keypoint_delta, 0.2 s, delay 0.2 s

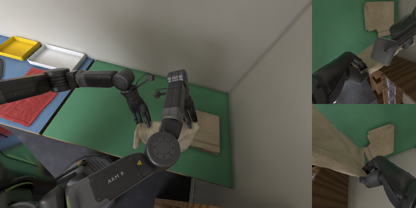R 217 585 268, 37 31 -87, 22 88 41, 5, tips 17 36 124, 20 56 126, 4 56 125, -12 51 122, -28 83 109. L 30 585 263, 37 32 -87, -22 -88 -41, 5, tips 16 -36 124, 21 -56 126, 4 -56 125, -13 -52 123, -28 -51 109. Base. Camera 885, 9 84 54, 99 -11 0

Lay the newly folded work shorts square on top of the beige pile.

R500500500501504502499495498t499511497i500492497m500497499r500499499l500501500 L500500500501503501499495498t503474489i499515494m501507497r501502499l500500500 B530493482
